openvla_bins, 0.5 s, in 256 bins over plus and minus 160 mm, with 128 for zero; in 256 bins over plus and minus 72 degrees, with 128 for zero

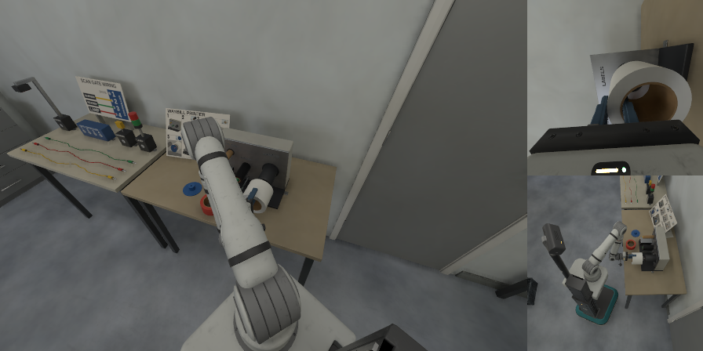R -38 76 868, 34 -66 67, 0 72 70, 23. Base. Head -46 44. Camera 842, 0 -72 -70

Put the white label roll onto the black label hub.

139 107 149 127 128 127 38 128 128 128 128 128
